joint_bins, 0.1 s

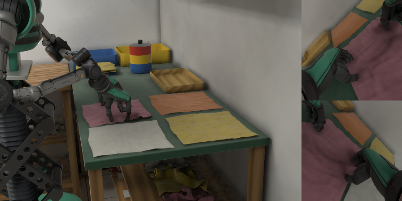R joints -12 38 -11 126 25 -61 17, 386 -202 16, -1 5 -100, 97 25 0, 32, tips 15 14 124, 15 79 126, 6 44 74, -10 40 66, -21 39 59. L joints 34 28 -72 116 2 -83 72, 373 -15 15, 0 -4 -100, -100 9 0, 50, tips 15 -14 124, 21 -79 126, 4 -79 125, -13 -80 121, -27 -82 109. Torso joints 283. Base. Camera 227 -1599 533, 19 93 -31, 98 -21 -4

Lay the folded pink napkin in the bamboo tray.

128 128 128 127 128 129 128 86 128 128 128 128 128 128 128 128 128 128 128 128 128 128 128 128 128 128 127 128 128 128 132 128 128 128 128 128 128 128 128 128 128 128 128 128 128 128 128 128 128 128
